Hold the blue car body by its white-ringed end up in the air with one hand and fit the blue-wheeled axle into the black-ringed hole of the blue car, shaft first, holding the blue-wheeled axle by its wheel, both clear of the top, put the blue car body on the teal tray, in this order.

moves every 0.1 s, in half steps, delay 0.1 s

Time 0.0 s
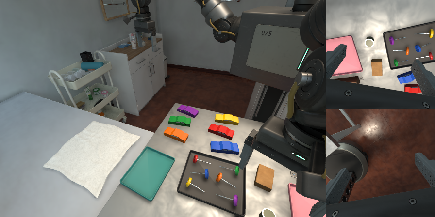C538 R474566463500600500434500575110e518487507 L545579287500600500434500575110e607500299

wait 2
R501502502497500499500
R500508506495500497500
R500514513491500497500
R501522515488500496500
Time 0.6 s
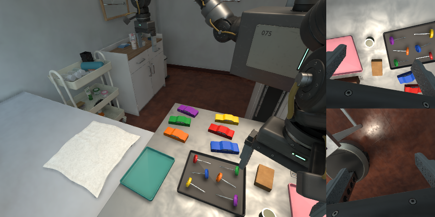C538 R474567464501600498434503575110e518488508 L545579287500600500434500575110e607500299

R503528516484498495500
R504536513481498494500
R505544509477496493500e498560551
R505554503474494492500
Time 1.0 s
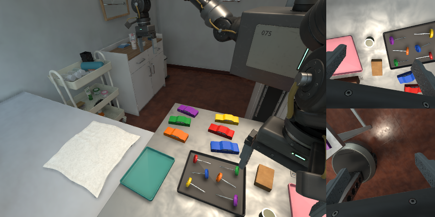C538 R475574466505599485433515573110e518497517 L545579287500600500434500575110e607500299

R508562491470490491500
R511566477468486492500
R514570460465484490500e479608532
R518572439463480491500e471620520
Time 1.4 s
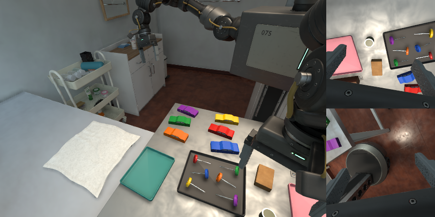C538 R477587464514592464429534562110e516514528 L545579287500600500434500575110e607500299

R521572422463474491500e461626504
R526566401462468494500e455622483
R533558382462466494500
R542546364461460496500e444610445
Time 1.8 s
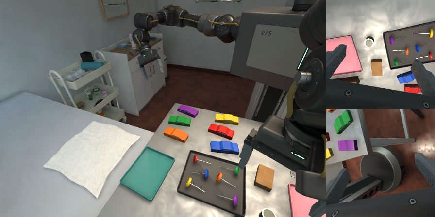C538 R483603442531576443421554530110e506546526 L545579287500600500434500575110e607500299

R549534353462456500500e437598424
R554518345464454506500e435580406
R566506341465450507500e437564390
R575494345468446511500e438542375
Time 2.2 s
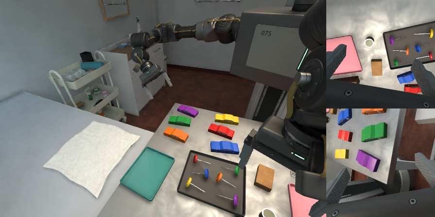C538 R492608415547563438417556493110e496561513 L545579287500600500434500575110e607500299

R582484353471446514500e444522367
R586478364475446519500e449500359
R590474378476446523500e457482356
R589472393478446524500e468466359
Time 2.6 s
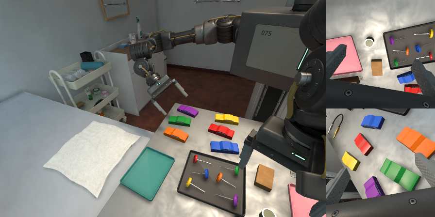C538 R509605385564558449423541450110e484566485 L545579287500600500434500575110e607500299

R586474410483448525500e478448364
R581478425486450528500e488436369
R574482438487452530500e500430380
R563488450490456528500e508426390
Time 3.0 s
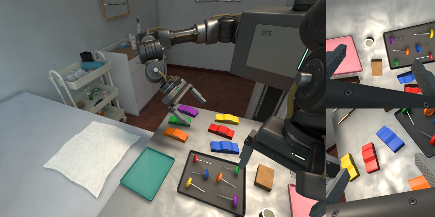C538 R527600366568565467443520421110e479556456 L545579287500600500434500575110e607500299

R552492460493462530500e517422404
R544494469495466529500e522424415
R537496477496468527500e523430429
R526498483497472522500e528438438
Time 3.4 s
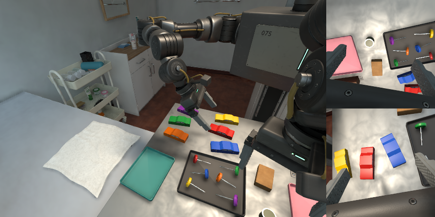C538 R538598358561577482464506407110e482541435 L545579287500600500434500575110e607500299

R518498486496478520500e526448451
R511500490497484518500e522460463
R509500495499486515500e520468470
R505500496501490508500e513478481
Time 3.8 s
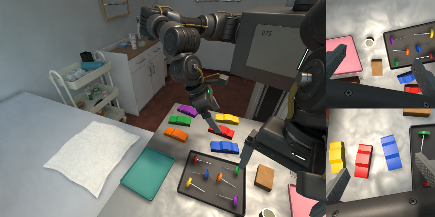C538 R541598356552585489478500402110e487530425 L545579287500600500434500575110e607500299

R502500499501496504500
R500500500501498502500
R500500500
hold
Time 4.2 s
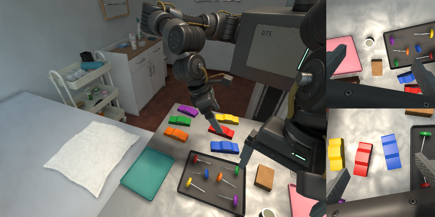C538 R542598355549587491482500402110e489526422 L545579287500600500434500575110e607500299

hold
R500504500500500500497 L498506507501506502496
R501508502500500500487 L494514515501516504484
R503516503 L487530525501530508500
R503522503500502500477 L480544536500544513481
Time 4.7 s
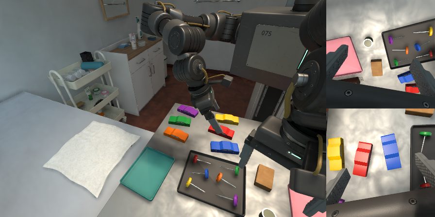C538 R542599355549587491482500402105e489527421 L545580288499600501438499578097e608500298

R501530504 L475556546499558517500
R501536504500500500484 L471564554500566519482
R503540503 L469568559498570520500e497528484
R503540503498500501490 L469568561494570521486e492526490
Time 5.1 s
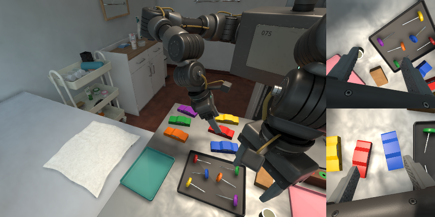C538 R542605356549587491482500402068e488531421 L540592297488599503473494596064e609506294

R504534505 L474560555494562521500
R502526506500500500497 L477548545496552518496
R501518502500500500500 L483534531496536512500
R500512500 L490522520496522508500
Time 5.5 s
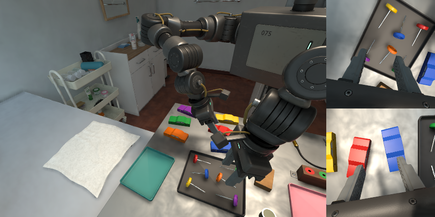C538 R543612357549587491482500402055e487536421 L534604309477597507518497598046e607511292

L497510509497510505500
hold
hold
R502500499
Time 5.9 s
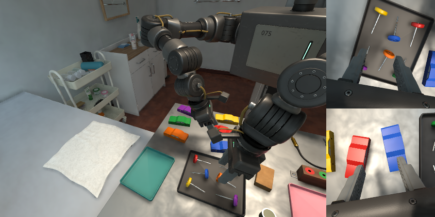C538 R543614357549587491482500402055e487537421 L533607311474596507528500596046e606513291

hold
R499504496
R497510491
R496520480 L500500500
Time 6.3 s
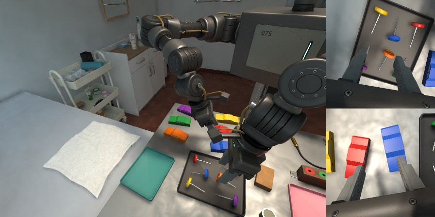C538 R543614357549587491482500402055e487537421 L533607311474596507528500596046e606513291

R494532468
R493540466
R496542474
R498538486
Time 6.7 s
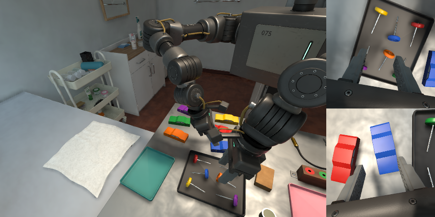C538 R541621350549587491482500402055e490542414 L533607311474596507528500596046e606513291

R499534496500500500500
R500526500
R500518500
R499510498
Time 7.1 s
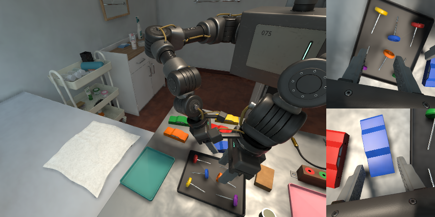C538 R541627349550586491482500402055e491546413 L533607311474596507528500596046e606513291

R500504500
hold
R501500502500500500460
R500500500500500500460
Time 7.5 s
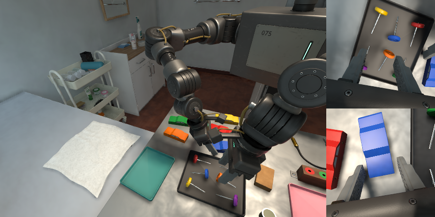C538 R541629349549586491482500402055e491547413 L533607311474596507528500596046e606513291

R500500500500500500460
R500500500500500500460
hold
hold
R500488500e500484500
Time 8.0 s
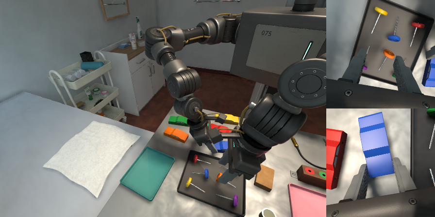C538 R541629349549586491482500402040e491547413 L533607311474596507528500596046e606513291

R500472500 L499500503
R498450501500506500500 L499502504
R496436501502512499500 L497502505
R486432502502526499500 L496504508
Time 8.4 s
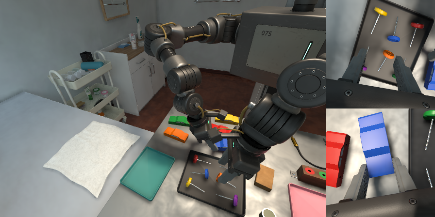C538 R541623349549587490480500402040e490543414 L533607311474596507528500596046e606514291

R480436502504542499500 L496504508
R472448505505556496500 L497506509
R468458506506564494500 L495504510
R466462507505568490500e474498568 L495506510
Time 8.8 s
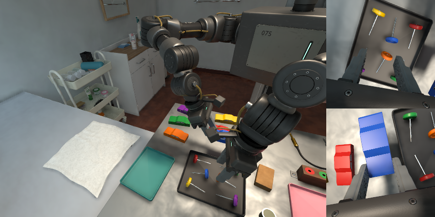C538 R537610350545587479454503411040e486538423 L532608313474596507528500596046e605514292

R464462506503570489500e478498566 L495506510
R464462506501568485500e481500565 L496508512
R466460505500566481500 L494506513
R466460505498566480500 L496506512
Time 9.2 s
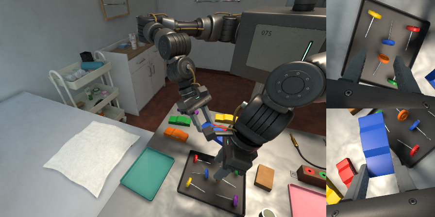C538 R530603351537584460418510444040e482537436 L531610315474596507528500596046e603515293

R464460506497568478500 L495506510
R465462507496564474500 L495506510
R465462507493562471500 L495506510
R466464507493558471500e496502552 L495504510
